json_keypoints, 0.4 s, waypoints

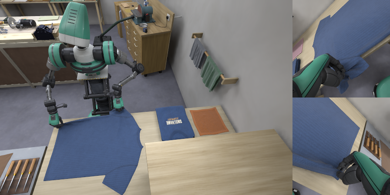R 445 -250 45, -20 -1 -98, 98 -2 -20, 1, tips 17 40 123, 22 56 126, 4 55 126, -12 49 122, -28 52 109. L 350 224 56, -20 0 -98, -98 1 20, 0, tips 16 -45 121, 22 -56 126, 5 -53 124, -12 -50 122, -28 -52 109. Base. Camera 1129 353 1126, -63 10 -77, 13 99 2
{"right": {"points": [468.8, -249.4, 162.3, 434.5, -250.1, 46.9, 454.7, -250.6, 42.7], "thumb": [17.1, 40.0, 123.3], "index": [22.1, 55.7, 125.9], "middle": [4.4, 55.4, 125.7], "ring": [-12.2, 49.3, 121.8], "little": [-28.0, 51.5, 109.2]}, "left": {"points": [373.3, 223.4, 174.1, 339.8, 223.9, 58.5, 359.4, 223.6, 54.5], "thumb": [15.7, -45.1, 121.2], "index": [22.2, -56.2, 125.6], "middle": [4.7, -53.0, 123.8], "ring": [-12.1, -50.0, 121.7], "little": [-27.7, -51.9, 109.2]}, "base": [0.0, 0.0, 0.000]}

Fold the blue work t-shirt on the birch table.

{"right": {"points": [436.8, -248.4, 161.6, 397.4, -248.9, 47.8, 416.8, -249.3, 42.9], "thumb": [18.9, 66.0, 111.0], "index": [19.5, 36.7, 118.0], "middle": [4.7, 46.8, 121.8], "ring": [-12.2, 48.1, 121.8], "little": [-27.9, 51.7, 109.2]}, "left": {"points": [345.0, 223.8, 173.7, 306.1, 224.4, 59.7, 325.5, 224.2, 54.9], "thumb": [18.8, -65.0, 111.2], "index": [19.8, -40.3, 119.0], "middle": [4.3, -48.3, 121.4], "ring": [-12.1, -50.9, 121.7], "little": [-27.7, -51.8, 109.2]}, "base": [0.0, 0.0, -0.001]}
